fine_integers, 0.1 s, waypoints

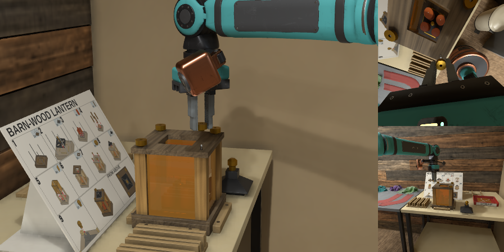R 595 -166 246, 0 0 -100, -67 -74 0, 23. Camera 160 847 518, 40 -88 -24, -91 -41 -2
59518,-16642,24615,29290,-11270,27,2303

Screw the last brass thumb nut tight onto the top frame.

59465,-16568,22314,28987,-12129,47,1302
